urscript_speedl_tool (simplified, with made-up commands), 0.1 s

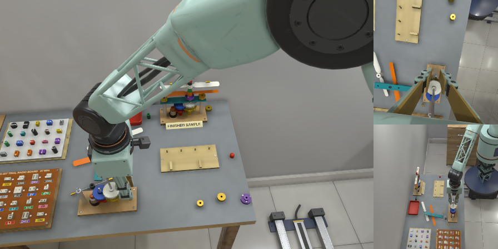R -170 797 411, 0 100 0, 9 0 -100, 27. Base. Camera 879, 0 78 63, 100 -1 0

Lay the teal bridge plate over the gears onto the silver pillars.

speedl(in_tool([0.000, 0.000, -0.030, 0.00, 0.00, 0.00]), a=5)
rq_move(216)
set_base([0.000, 0.000, 0.00])
